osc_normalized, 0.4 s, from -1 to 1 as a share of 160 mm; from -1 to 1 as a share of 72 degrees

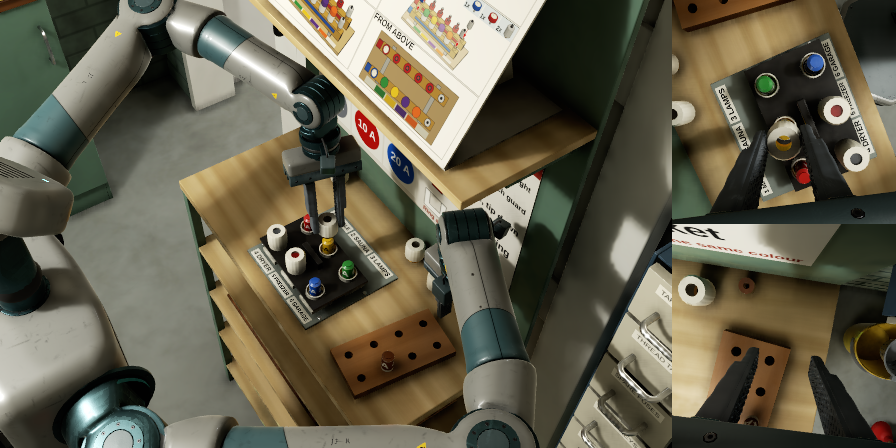R 627 -245 92, 9 0 -100, -5 -100 0, 56. L 568 50 120, -5 -15 -99, -95 30 0, 37. Base. Camera 54 -696 1202, 37 52 -77, 81 -59 -1

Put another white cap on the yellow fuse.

[0.000, 0.000, 0.000, 0.000, 0.000, 0.000, 0.12, 0.002, -0.003, -0.190, 0.000, 0.000, 0.000, 0.57, 0.000, 0.000, 0.000]
